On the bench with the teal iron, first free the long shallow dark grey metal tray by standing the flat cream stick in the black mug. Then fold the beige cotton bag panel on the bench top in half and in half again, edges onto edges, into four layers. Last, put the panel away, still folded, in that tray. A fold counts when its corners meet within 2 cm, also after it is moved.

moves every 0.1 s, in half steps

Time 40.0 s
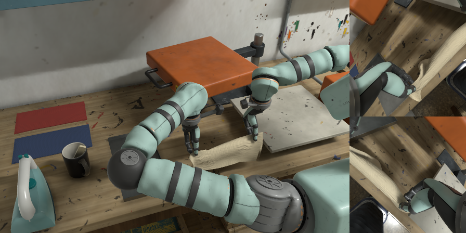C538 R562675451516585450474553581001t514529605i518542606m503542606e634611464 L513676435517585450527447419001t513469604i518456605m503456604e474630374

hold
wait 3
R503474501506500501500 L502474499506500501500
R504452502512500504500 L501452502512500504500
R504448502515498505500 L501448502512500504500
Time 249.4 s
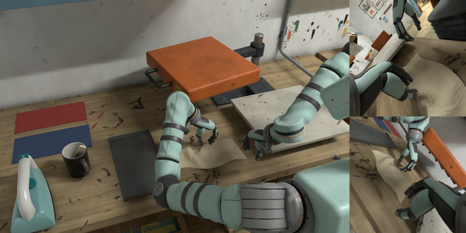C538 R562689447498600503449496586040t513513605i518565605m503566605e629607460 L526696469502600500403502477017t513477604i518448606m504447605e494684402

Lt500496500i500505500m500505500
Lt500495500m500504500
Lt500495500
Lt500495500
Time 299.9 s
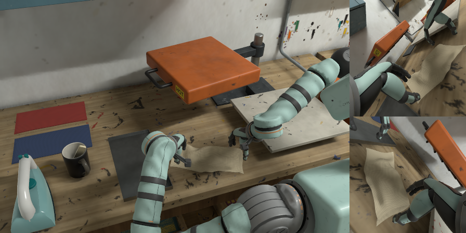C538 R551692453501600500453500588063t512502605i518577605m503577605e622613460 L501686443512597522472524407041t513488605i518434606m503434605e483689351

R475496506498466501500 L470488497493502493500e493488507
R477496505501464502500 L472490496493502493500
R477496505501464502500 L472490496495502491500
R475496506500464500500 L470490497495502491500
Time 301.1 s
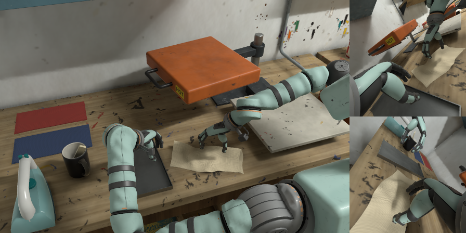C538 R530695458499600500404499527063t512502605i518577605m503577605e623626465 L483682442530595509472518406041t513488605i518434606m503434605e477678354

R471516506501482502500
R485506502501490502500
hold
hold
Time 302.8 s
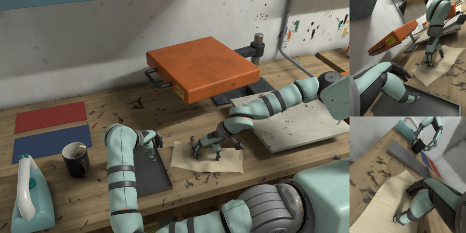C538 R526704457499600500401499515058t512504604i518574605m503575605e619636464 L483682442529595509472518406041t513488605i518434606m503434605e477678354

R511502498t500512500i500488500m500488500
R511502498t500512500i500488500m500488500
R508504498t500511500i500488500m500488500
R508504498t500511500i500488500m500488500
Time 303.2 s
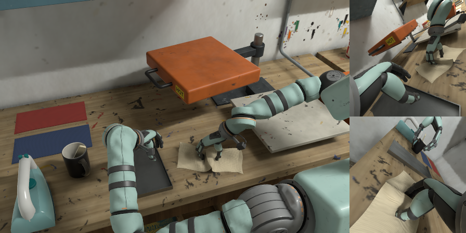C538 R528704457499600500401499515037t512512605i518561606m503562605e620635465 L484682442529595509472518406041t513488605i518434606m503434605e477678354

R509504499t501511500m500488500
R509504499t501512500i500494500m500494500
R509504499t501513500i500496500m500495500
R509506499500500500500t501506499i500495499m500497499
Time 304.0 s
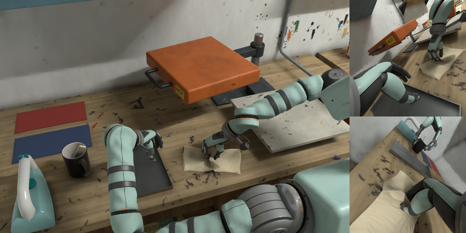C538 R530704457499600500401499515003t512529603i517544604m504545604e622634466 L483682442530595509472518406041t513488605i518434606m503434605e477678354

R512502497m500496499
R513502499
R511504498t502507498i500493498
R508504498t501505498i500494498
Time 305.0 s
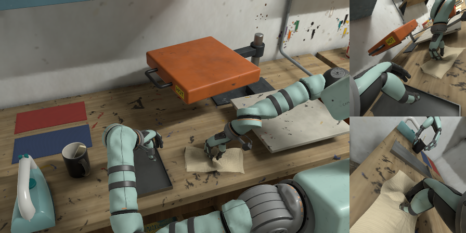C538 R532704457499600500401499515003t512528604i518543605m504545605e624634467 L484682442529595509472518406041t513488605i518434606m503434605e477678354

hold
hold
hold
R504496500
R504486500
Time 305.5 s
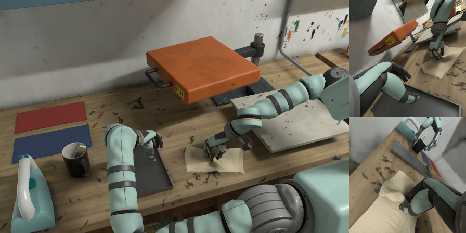C538 R532704457499600500401499515004t512527604i518543606m504544605e624634467 L483682442529595509472518406041t513488605i518434606m503434605e477678354

R502472499t501501500
R501460497 L503496498
R499454498i500499500
R497450499
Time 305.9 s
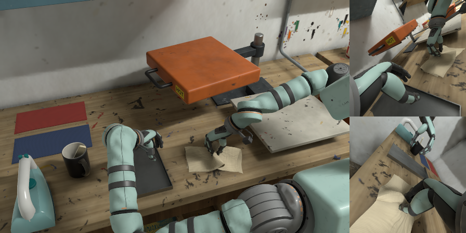C538 R532698457499600500401499515004t512527604i518543606m504543605e624629466 L483682442529595509472518406041t513488605i518434606m503434605e477678354

R497446499499500498500
R497446499499502498500
R497444502
R497442502500504500500
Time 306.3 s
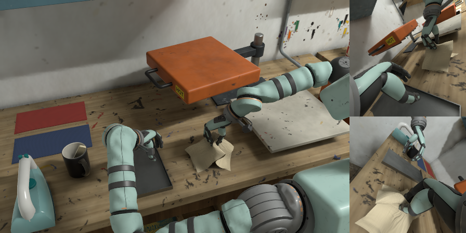C538 R530685457500600499401500516004t512527604i518542606m504543605e625623465 L483682442529595509472518406041t513488605i518434606m503434605e477678354

R497440502
R496440500500504500500 L503496498499500498500
R496442500500508500500 L505496497498496497500
R497446502500510500500 L505496497498492492500
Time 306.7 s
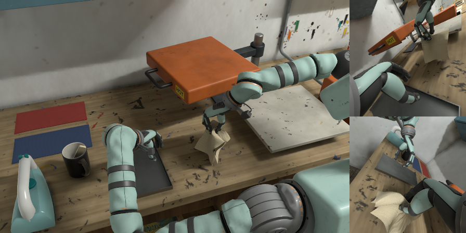C538 R529672458500600499402500520004t512527604i518542606m504543605e625616462 L484682441531595508473517405041t513488605i518434606m503434605e477678353

R497458502500512500500 L508496498497488488500e503510501
R497474502503512501500 L510496496497486483500
R498480501503512501500 L508496498497486483500
R498480501500512500500 L507494496495486484500
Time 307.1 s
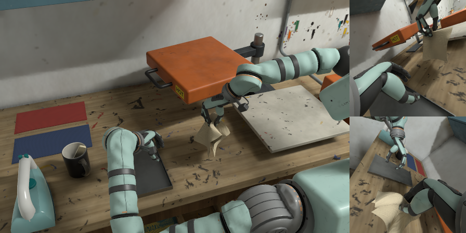C538 R528666459500600500404500528004t512527604i518542606m504543605e623612460 L485682441539591509483517403041t513488605i518434606m503434605e478680352

R498482501500512500500 L509494495494486483500
R500482500500512500500 L511496495497484483500
R500482500500512500500 L511496495497484483500
R497482499501512502500 L509496495497486483500
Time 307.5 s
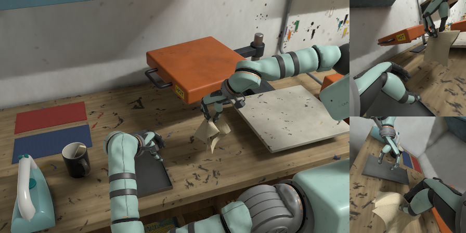C538 R527663459500600500407500537004t512527604i518542606m504543605e622609457 L487681441550586511497515401041t513488605i518434606m503434605e478680349

R498482501501512502500 L508494498497486483500
R498482501500512500500 L510494496494486483500
R498482501500512500500 L509496495495486484500
R498482501500512500500 L509496495497484483500
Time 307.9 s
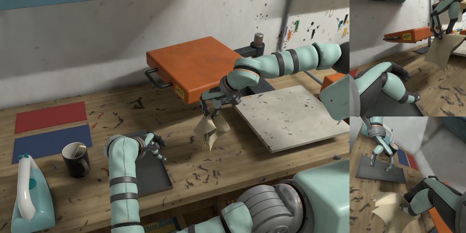C538 R525659460500600500411500547004t512527604i518542606m504543605e621607455 L489680440560578515511510401041t513488605i518434606m503434605e479680346

R498480501500512500500 L511496495497484483500
R498480501500512500500 L511496495495486484500
R498482501500512500500 L509496495494486483500
R499482498501510502500 L510496496497486483500
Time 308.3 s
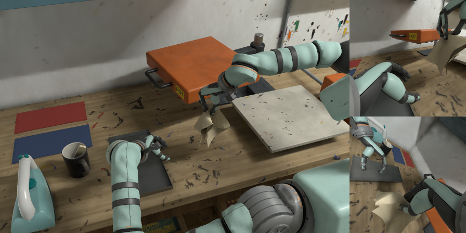C538 R524655460500600500416500555004t512527604i518542606m504543605e619605452 L491680439568570520524504403041t513488605i518434606m503434605e480681342

R500482500501510502500 L510496496498488485500e507512493
R500486500500510500500 L509494495497490488500e507510496
R502490499 L505496497498494492500
hold
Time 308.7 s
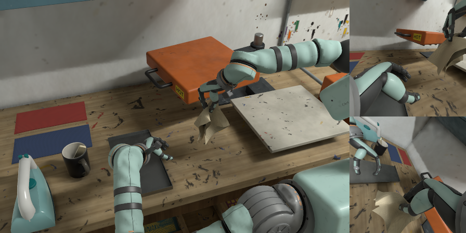C538 R524653460500600500420500560004t512527604i518542606m504543605e618603450 L492680439573564524531500405041t513488605i518434606m503434605e481683341

hold
hold
hold
hold
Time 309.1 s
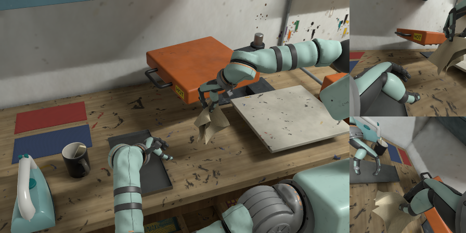C538 R524653460500600500420500560004t512527604i518542606m504543605e618603450 L492680439573564524531500405041t513488605i518434606m503434605e481683341

hold
hold
hold
hold
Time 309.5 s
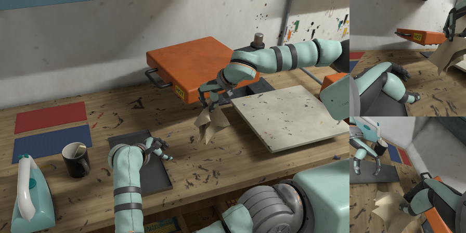C538 R524653460500600500420500560004t512527604i518542606m504543605e618603450 L492680439573564524531500405041t513488605i518434606m503434605e481683341

hold
hold
hold
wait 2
Re496516509
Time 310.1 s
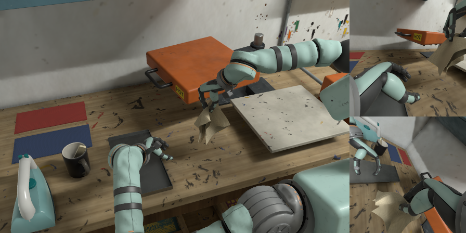C538 R524653460500600500420500560004t512527604i518542606m504543605e618603450 L492680439573564524531500405041t513488605i518434606m503434605e481683341

R502498499e495532519
Re494544525
Re495552526
R504498500500502500500e489548521 L504494500502498499500t500504500i500496500m500496500
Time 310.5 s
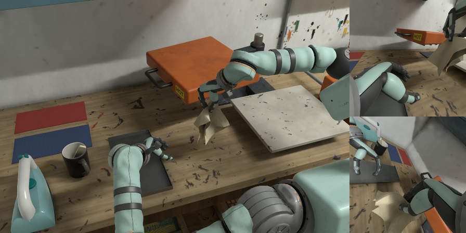C538 R524653461500600500420500560004t512527604i518542606m504543605e617611455 L492680439573564524531500405041t513488605i518434606m503434605e481683341

R503496501500506500500e491528508 L507492500504492495500t500509500i500490500m500490500
R503496501500510500500 L510488501505486492500t500509500
R503498501500512500500 L513486502505484490500
R501496502501514502500 L514486503507484489500
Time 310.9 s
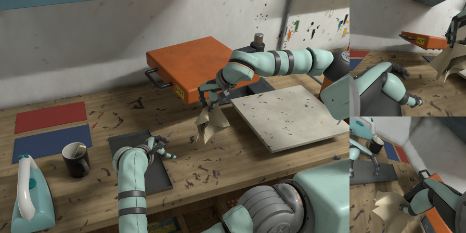C538 R523653461500600499424501565004t512527604i518542606m504543605e616614456 L494678440574559532540501408059t513496605i518425606m503425605e483685339

R502496503501514502500 L515486505509484488500
R502498503500514500500 L512486504509484488500
R502496503500514500500 L512486504507482489500
R501496502502514499500 L514486503506482487500
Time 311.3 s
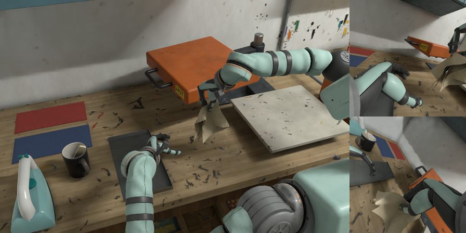C538 R523653462500600500433500574004t512527604i518542606m504543605e614613454 L496675442574549547553502415060t513497605i518424606m503424605e486688337

R501498502502514499500 L515486502506484487500
R502496503500514500500 L515486505507484489500
R502496503500514500500 L518488506507484489500
R502496503501514502500 L521492508507484489500
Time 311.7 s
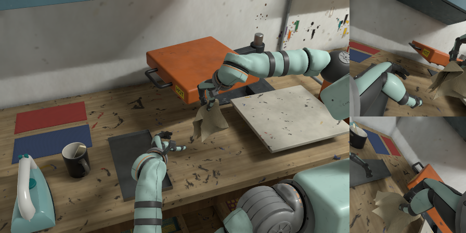C538 R523653463500600500440500580004t512527604i518542606m504543605e612612452 L499673443572540557562500422060t513497605i518424606m503424605e489692335

R501496502501514502500 L522498510508484490500
R503498501500514500500 L525500510509486492500e526540515
R501498502500514500500 L529502513507486493500
R501496502500514500500e486512492 L529504513507486493500
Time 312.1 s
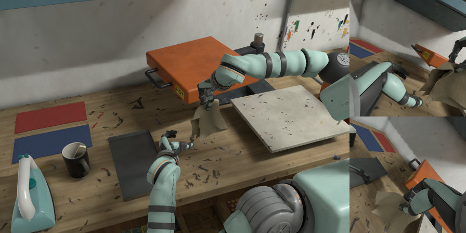C538 R522653464500600500449500586004t512527604i518542606m504543605e610612449 L504673447567532567571500429060t513497605i518424606m503424605e494699338

R503496501500512500500 L529504513507488493500
R503496501500510500500 L525504510506490494500
R503496501 L514500503
L506496499
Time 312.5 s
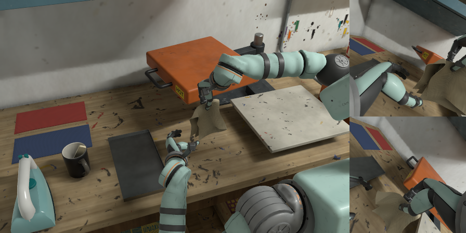C538 R522653465500600500456500590004t512527604i518542606m504543605e608613448 L508674449563526573576500435060t513497605i518424606m503424605e500706341

hold
hold
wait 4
L500504512t500498500i500502500m500503500
L500510526t500492500i500508500m500509500
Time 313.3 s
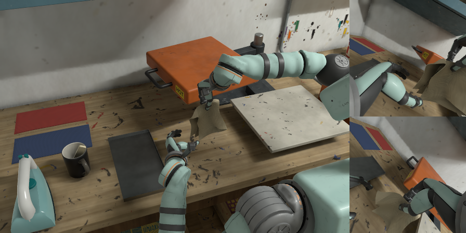C538 R522653464500600500456500590004t512527604i518542606m504543605e608613448 L508675450563526573576500435060t513497605i518425606m503425605e500706342

L503512531t500489500i500511500m500512500
L506510529t500489500i500511500m500512500
L508506525t500491500i500504500m500505500
L510502520t500497500i500505500m500504500
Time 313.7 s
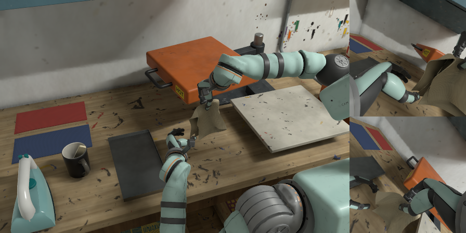C538 R522653465500600500456500590004t512527604i518542606m504543605e608613448 L508678457563526573576500434036t513485605i518436606m503438605e501708348

L509500511t500497500
Lt500498499i500504499
Lt500498500i500501500
hold
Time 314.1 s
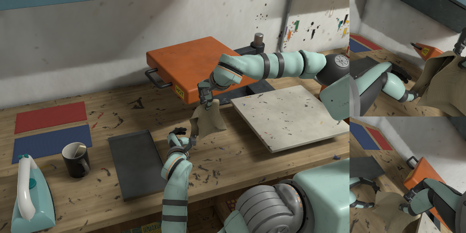C538 R522653465500600500456500590004t512527604i518542606m504543605e608613448 L509678459563526573576500435030t513482604i518440605m503439605e501709350

hold
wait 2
L509502504
L515506509
L516502511
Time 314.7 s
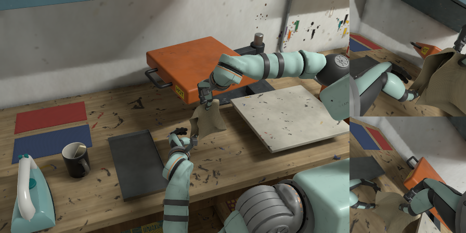C538 R522653464500600500456500590004t512527604i518542606m504543605e608613448 L511679460563526573576500435030t513482605i518439606m503440605e502710351

L516498514
L513494513
L512492512
L508488509
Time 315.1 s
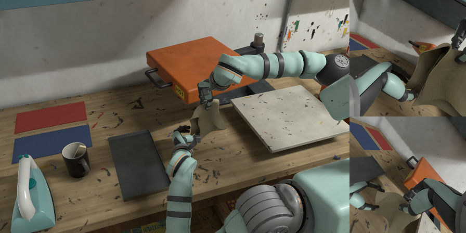C538 R522653465500600500456500590004t512527604i518542606m504543605e608613448 L513679463563526573576500435030t513482605i518439606m503440605e503711355

L504486507
L504488502
hold
hold
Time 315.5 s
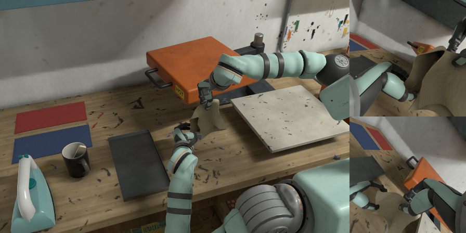C538 R522653465500600500456500590004t512527604i518542606m504543605e608613448 L513677464563526573576500435030t513482605i518439606m503440605e503711357

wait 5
Lt500495500i500506500m500505500
L504496500
Lt500494500i500506500m500505500
Lt500495500i500507500m500505500
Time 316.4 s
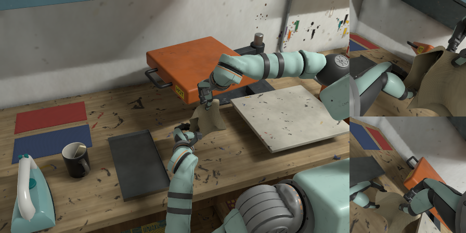C538 R522653465500600500456500590004t512527604i518542606m504543605e608613448 L514677464563526573576500435019t513476605i518445606m503445605e503711357

Lt500495500i500506500m500505500
Lt500495500i500507500m500505500
Lt500495500m500506500
Lt500497499i500503499m500501499
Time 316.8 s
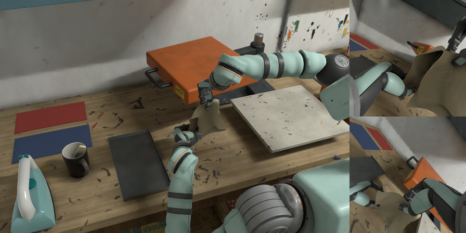C538 R522653465500600500456500590004t512527604i518542606m504543605e608613448 L514677464563526573576500435006t513471605i518453606m503451606e503711357

Lt500493498i500506498m500503499
Lt501489496i500508497m500503498
L503496498t501490497m500504499
L505496497
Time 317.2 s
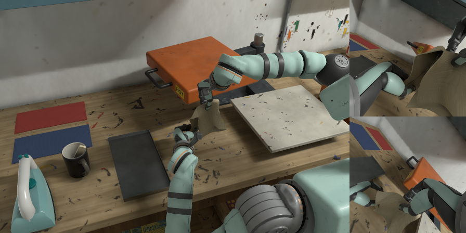C538 R522653465500600500456500590004t512527604i518542606m504543605e608613448 L514677464563526573576500435001t514468604i518455605m503453604e503711357

L507496496
L507496496i499507498
L508496498t500491497
L508496498
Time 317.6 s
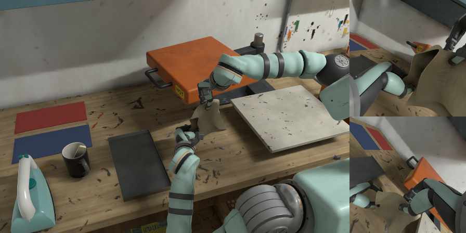C538 R522653465500600500456500590004t512527604i518542606m504543605e608613448 L515677463563526573576500435001t514468604i518456605m503454604e503711357

L508496498t500492498i499506498
L507496496t500494498i499504498
L507496496t500495498m500501500
Lt500496499i500503499
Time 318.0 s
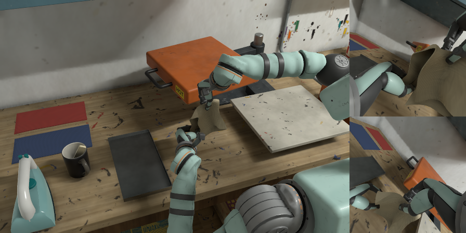C538 R522653465500600500456500590004t512527604i518542606m504543605e608613448 L516677463563526573576500435001t513468604i517455605m503454605e504712357

Lt500497499
Lt500496499
hold
Lt500497499i500502499m501500500
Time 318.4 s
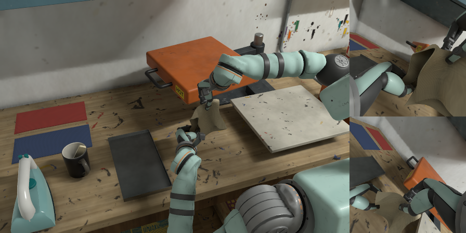C538 R522653465500600500456500590004t512527604i518542606m504543605e608613448 L516677463563526573576500435002t513469604i518455605m504454605e504712357

hold
Lt499498499
hold
Lt500496499i499503499
Lt500493498i499505498m499501499
Lt500492497m499502499
Lt500492498
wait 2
Lt500494498m501501500
Lt500495499i500505499
Lt500497499i500504499
Lt500497499i500503499m500501500
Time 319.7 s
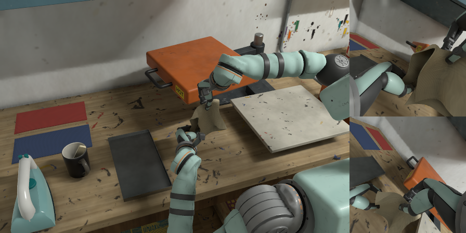C538 R522653465500600500456500590004t512527604i518542606m504543605e608613448 L516677463563526573576500435001t513468605i518455606m504454605e504712357

Lt500497499
hold
hold
Lt500498500
Li500502500
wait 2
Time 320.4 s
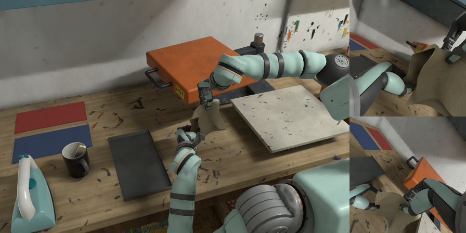C538 R522653465500600500456500590004t512527604i518542606m504543605e608613448 L516677463563526573576500435002t513469605i518455606m504454605e504712357

Li500503499
hold
hold
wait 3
R509500499500496500500 L503498501502502508500
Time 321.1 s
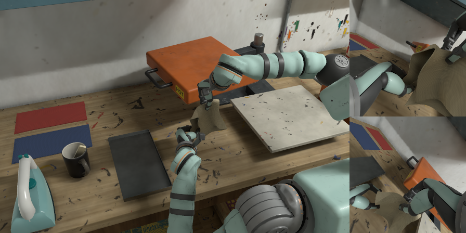C538 R522653464500600500455500589004t512527604i518542606m504543605e608613448 L516677463563526573575501434002t513469605i518456606m504454605e504712357

R513502499500490500500 L504500502505504516500
R516504500500486500500 L505500504504506518500
R518506498500486500500 L505500504504508521500
R518506498500486500500 L503498505505508523500
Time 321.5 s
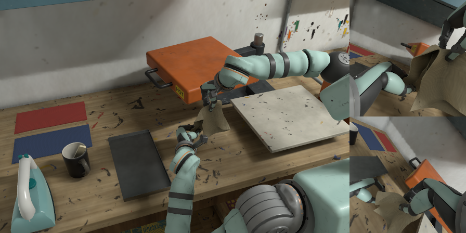C538 R525655465500600500446500584004t512527604i518542606m504543605e612613452 L516678464562534571571514431002t513469605i518456606m504454605e502710356

R515506498500486500500 L502498503504508521500
R516506500500486500500 L504498502504508521500
R516504500500486500500e518516522 L505498504504508521500
R516504500498486501500 L505496504504506521500
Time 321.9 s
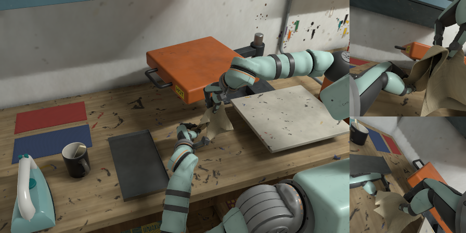C538 R528657465500600500437500578004t512527604i518542606m504543605e617615457 L516679465560542568563527428002t513469605i518456606m504454605e498707356

R518506498498486501500 L506496501502506522500
R518506498500486500500 L506496501502508522500
R516504500500486500500 L506494501502508522500e484488505
R516506500500486500500 L504494500502508522500
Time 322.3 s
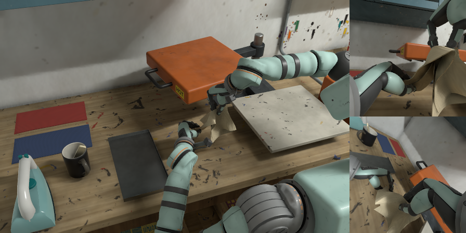C538 R531659465500600500429500571004t513527604i518542606m504543605e622617461 L517679466556551566553539425002t513469605i518456606m504454605e494704356

R516506500500486500500 L504494500502508522500
R516504500500488500500 L506494501501506521500
R515506498500488500500 L506494501501506521500
R515506498500486500500 L506494499502508522500
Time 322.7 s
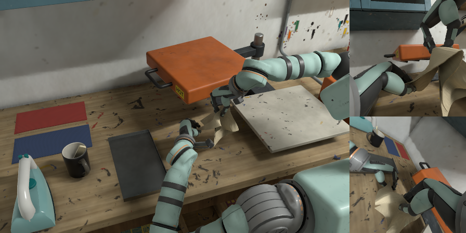C538 R534661465500600500422500563004t513527604i518542605m504543605e626619464 L517678466550559563542548423002t513469605i518456606m504454605e490700357

R516504500500486500500 L506494499499508522500
R516504500500486500500 L508492498499508522500
R518506498500486500500 L508490498499508522500
R518506498500486500500 L508490498499508522500
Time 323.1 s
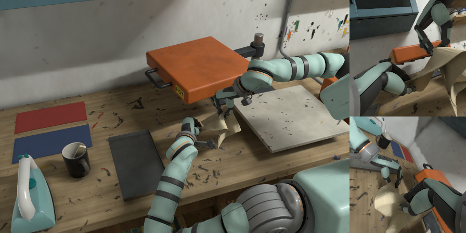C538 R537663465500600500416500554004t513526604i518542605m504543605e630621467 L518678466543567560529553420002t513469605i518456606m504454605e486694357

R516506500499486498500 L508492498499508522500
R516504500500486500500 L510492496499506522500
R516506500500486500500 L510492496499506522500
R515506498498486501500 L510490496497508523500
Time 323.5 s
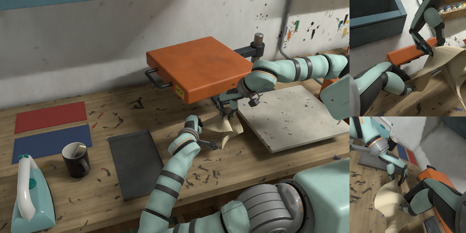C538 R540665465500600500410500544004t513527604i518542606m504543605e634624469 L519677465535574558515556419002t513469605i518456606m504454605e482689359

R516504500500486500500 L509490495497508523500
R516506500500486500500 L510490494496508521500
R517506497500486500500 L513490494496508521500
R516504500500486500500 L513490494497508523500
